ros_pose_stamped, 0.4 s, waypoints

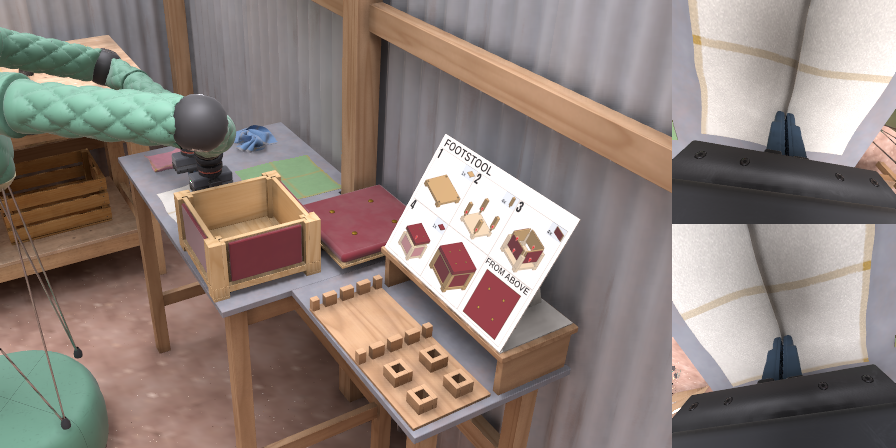R 641 -198 13, 0 0 -100, 100 -1 0, 2. L 640 -60 13, 0 0 -100, -100 3 0, 2. Base. Camera 44 -1941 1103, 42 74 -53, 87 -49 1
right_pose: {position: {x: 0.6411, y: -0.1980, z: 0.0131}, orientation: {x: -0.711, y: -0.703, z: -0.001, w: 0.001}}
right_gripper: {position: 0.0018}
left_pose: {position: {x: 0.6401, y: -0.0598, z: 0.0131}, orientation: {x: 0.696, y: -0.718, z: 0.001, w: 0.001}}
left_gripper: {position: 0.0018}
base: {forward: 0.0000, left: 0.0000, turn_left: 0.000}

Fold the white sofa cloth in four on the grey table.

right_pose: {position: {x: 0.6407, y: -0.1946, z: 0.0290}, orientation: {x: -0.711, y: -0.703, z: 0.006, w: 0.006}}
right_gripper: {position: 0.0000}
left_pose: {position: {x: 0.6412, y: -0.0560, z: 0.0292}, orientation: {x: 0.698, y: -0.716, z: -0.006, w: 0.007}}
left_gripper: {position: 0.0013}
base: {forward: -0.0002, left: 0.0000, turn_left: 0.000}
